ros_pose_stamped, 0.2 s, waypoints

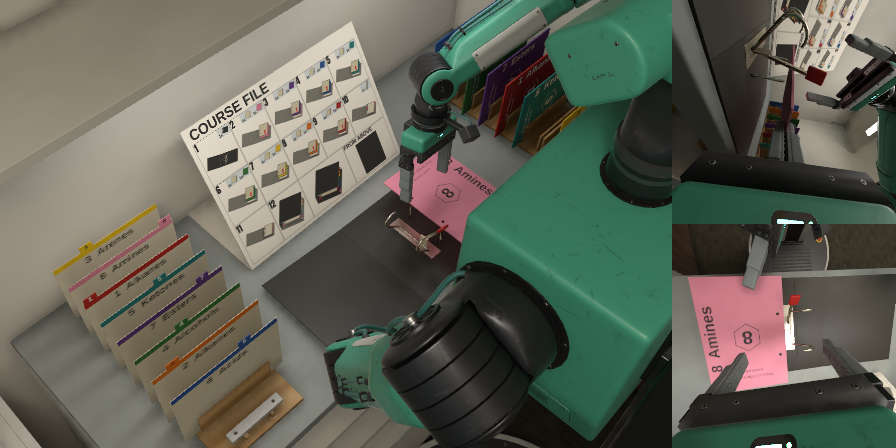R 458 -217 981, -17 18 -97, -8 98 19, 110. L 343 -252 911, 90 -44 0, 0 0 100, 2. Base. Camera -86 574 2086, 42 -43 -79, -72 -70 0
right_pose: {position: {x: 0.4581, y: -0.2170, z: 0.9806}, orientation: {x: 0.046, y: -0.991, z: -0.094, w: 0.081}}
right_gripper: {position: 0.1100}
left_pose: {position: {x: 0.3428, y: -0.2519, z: 0.9106}, orientation: {x: 0.599, y: 0.375, z: 0.374, w: 0.601}}
left_gripper: {position: 0.0022}
base: {forward: 0.0000, left: 0.0000, turn_left: 0.000}

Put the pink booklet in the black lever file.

right_pose: {position: {x: 0.4577, y: -0.2168, z: 0.9808}, orientation: {x: 0.046, y: -0.991, z: -0.094, w: 0.081}}
left_pose: {position: {x: 0.3402, y: -0.2487, z: 0.9065}, orientation: {x: 0.601, y: 0.375, z: 0.374, w: 0.599}}
left_gripper: {position: 0.0000}
base: {forward: 0.0000, left: -0.0001, turn_left: 0.000}
